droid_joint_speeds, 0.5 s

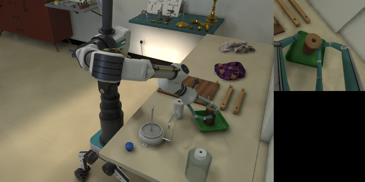R joints -59 144 59 117 -133 38 -14, 635 13 87, 65 43 -63, 54 -84 -2, 60, tips 0 -78 200, 13 8 199, -14 8 199. Torso joints 263. Camera 824 -939 806, -46 70 -55, 83 55 0

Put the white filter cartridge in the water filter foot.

[0.37, -0.19, -0.07, 0.21, 0.37, -0.06, -0.28, 0.66, 0.000, 0.000, 0.000, 0.000, 0.000, 0.000, 0.000, 0.000, 0.000, 0.000]
